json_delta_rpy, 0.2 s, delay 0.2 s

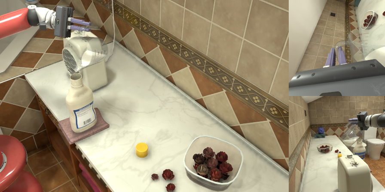R 562 -138 432, 58 -82 -4, -37 -21 -90, 10. Camera 99 -1112 1004, 45 61 -65, 80 -60 0

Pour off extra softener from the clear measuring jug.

{"arm": {"position": {"x": 0.5, "y": 0.2, "z": -0.1}, "rotation": {"roll": -0.2, "pitch": 0.0, "yaw": 0.0}, "grip": 0.00}}
